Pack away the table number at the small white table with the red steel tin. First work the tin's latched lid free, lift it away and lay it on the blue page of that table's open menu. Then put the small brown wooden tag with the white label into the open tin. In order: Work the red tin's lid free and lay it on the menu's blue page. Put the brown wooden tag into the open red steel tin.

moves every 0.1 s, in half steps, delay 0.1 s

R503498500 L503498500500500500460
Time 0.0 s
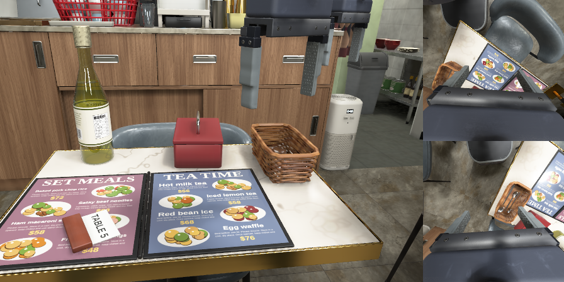C523 R575530422500600500420500440110e650453411 L526533349500600500420500440110e575447294

L498502510500502500460
L492506529500506500460
L486510551500510500500
L478516573500514500460
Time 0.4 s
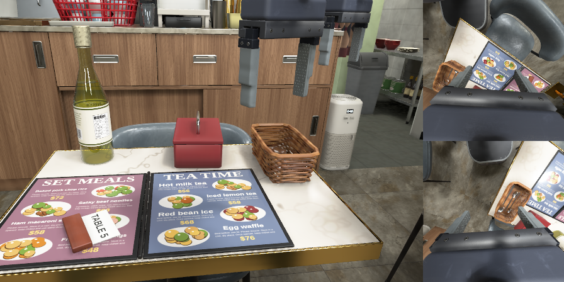C523 R575530422500600500420500440110e650453411 L524534355501600500418500443081e570447299

L471520590502518501460
L469522593502518501473
L470520594502518501500
L469522596500520500500
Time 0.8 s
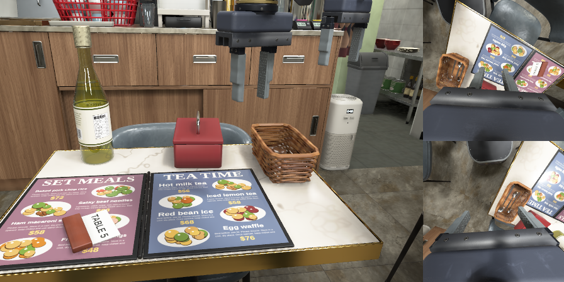C523 R574530422500600500420500440110e650453411 L517539375501600500411501455040e557451315

L469522593499520502500
L469522596500520503500
L470520594502518501500
L468520595502518501500
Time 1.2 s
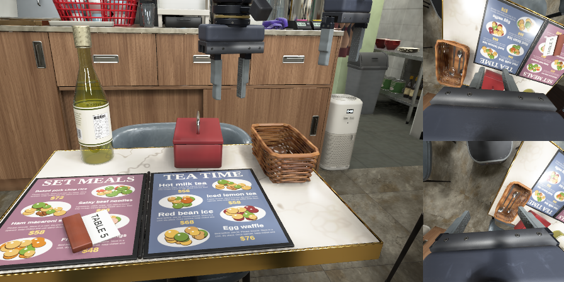C523 R575530422500600500420500440110e650453411 L509544397500600499405500469040e546459333

L468520595502518501500
L468522597502520501500
L469522593502520501500
L469526596502520501500
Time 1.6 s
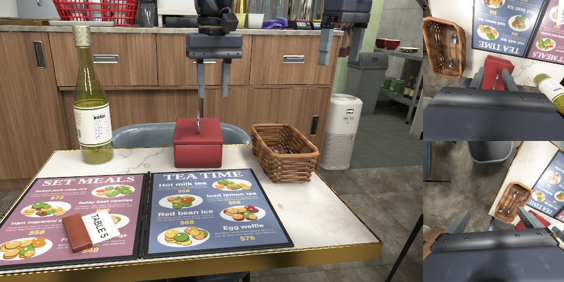C523 R575530422500600500420500440110e650453411 L502549418501600500401500483040e540472351

L471532587502518501500
L472540581502516501500
L480540559502514501500
L490538532500508503500
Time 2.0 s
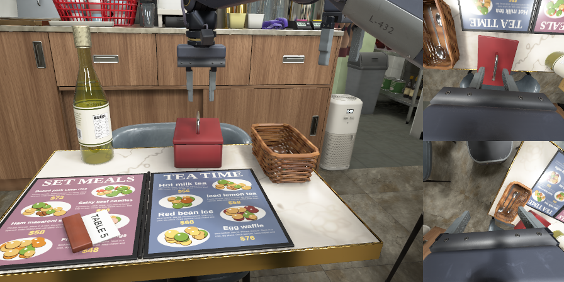C523 R575530422500600500420500440110e650453411 L496558435501600500400501496040e538492369

L498524510
L500508503502502501500
hold
L501498498500500500500
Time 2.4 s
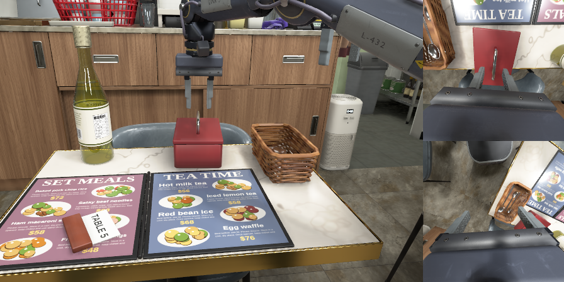C523 R575530422500600500420500440110e650453411 L496562437500600500400500497040e538495370

hold
hold
L502504497
L501516496
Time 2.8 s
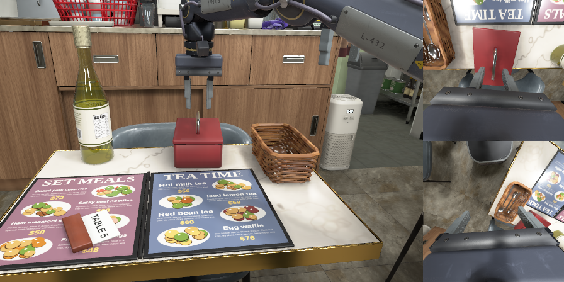C523 R575530422500600500420500440110e650453411 L496562437500600500400500497040e538495371

L500530497
L500538497
L501538498
L501528498
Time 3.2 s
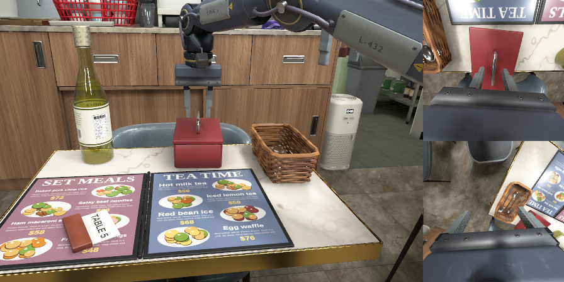C523 R575530422500600500420500440110e650453411 L495569436500600500400500497040e537497371

L502516497
L502504497
hold
L503498500500500500460
hold
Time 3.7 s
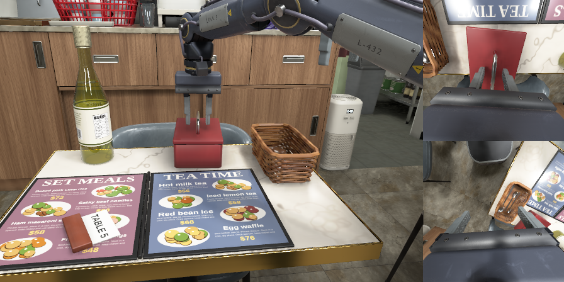C523 R575530422500600500420500440110e650453411 L495572436500600500400500497040e536498371

hold
hold
hold
hold
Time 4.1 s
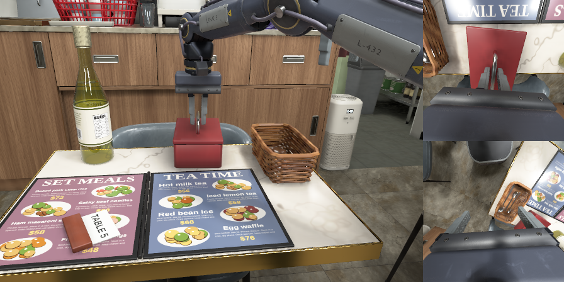C523 R575530422500600500420500440110e650453411 L495572436500600500400500497008e536499371

hold
L501502498
L501510498
L501514498
hold
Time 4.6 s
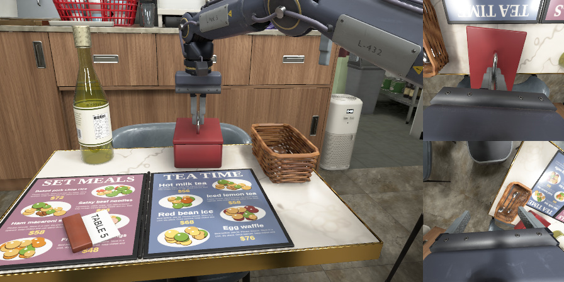C523 R575530422500600500420500440110e650453411 L495572436500600500400500497008e536499371

hold
L501466498
L501424498
L500424500
L505460496
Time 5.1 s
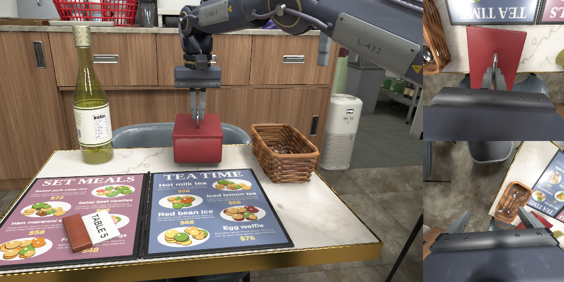C523 R574530422500600500420500440110e650453411 L495563436500600499400500497008e537496371

hold
L503490500
hold
R497504498502498501500 L503502500
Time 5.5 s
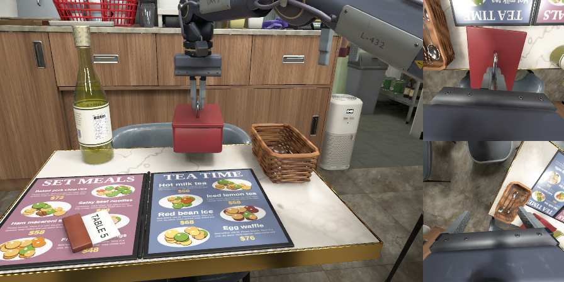C523 R574530422500600500420500440110e650453411 L495562436500600500400500497008e538495370

R487512498504496505500 L502516497
R472520498504494508500 L502528494
R462528498508492510500 L502532494
R454532499509490511500 L503528495
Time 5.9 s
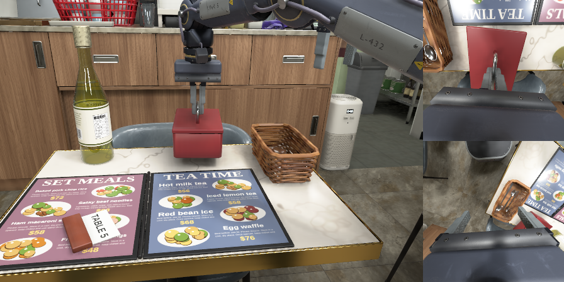C523 R571533422497600502422499438110e648454411 L495566436500600500400500497008e537496370

R447538499511488512500 L505520493
R444540500511486515500 L502514497500500500540
R442540499511486515500 L502504497500500500540
R440542499511486515500 L504498498500500500540
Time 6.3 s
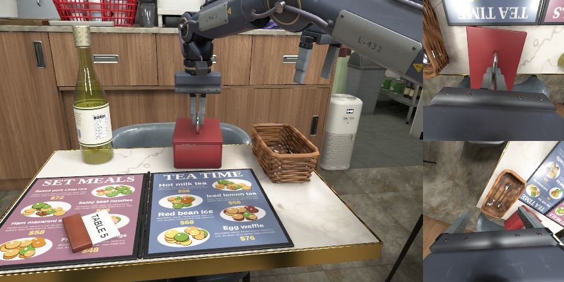C523 R558542422486599510429497430110e639458411 L495572435500600500400500497008e536497370

R436542497511486515500 L503498500500500500540
R439542496513484516500 L503498500500500500540
R440542499513484516500 L503498500500500500540
R437542500511486515500 L504500498500512500540
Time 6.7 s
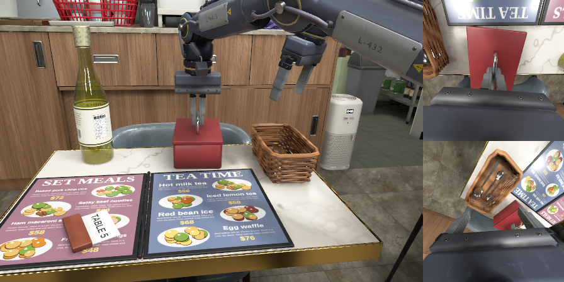C523 R544552421474595516438496422110e629463410 L495572435500600500400500497020e536497370

R438540498511486515500 L504500498500534500540
R441542497513486516500 L502498497500560500540
R440542499513486516500 L503498500500584500540
R442540499511486515500 L503498500500596500540
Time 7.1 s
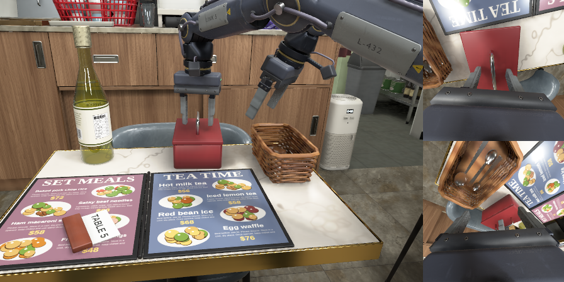C523 R530561421462590521447497415110e619470407 L495572435500600500404500530070e535498369

R444542503511486515500 L503498500500602500532
R452540503510488514500 L502498497500602500500
R459534503508490513500 L504498498500600500500
R468528504508492510500 L504498498502590501500
